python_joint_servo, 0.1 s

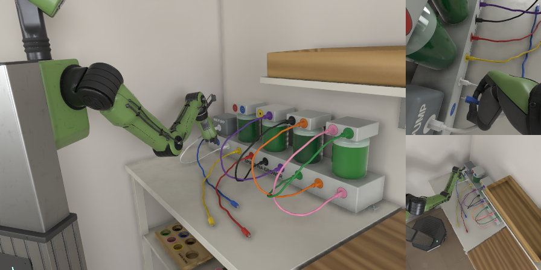R joints 40 11 78 -100 145, 671 -285 95, 75 16 -64, -49 -51 -71, 2, tips 18 34 106, 19 57 108, 6 45 63, -10 43 56. Torso joints 736. Base. Camera -625 -701 508, 90 32 -28, 32 -95 -6
arm.servo_j([0.698, 0.190, 1.359, -1.740, 2.535])
arm.gripper.move(0.002)
arm.move_thumb(0.018, 0.034, 0.106)
arm.move_index(0.019, 0.057, 0.108)
arm.move_middle(0.006, 0.045, 0.063)
arm.move_ring(-0.010, 0.043, 0.056)
torso.move(0.736)
base.move(0.000, 0.000, 0.000)

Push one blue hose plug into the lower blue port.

arm.servo_j([0.732, 0.174, 1.240, -1.649, 2.533])
arm.gripper.move(0.000)
arm.move_thumb(0.021, 0.057, 0.090)
arm.move_index(0.024, 0.034, 0.091)
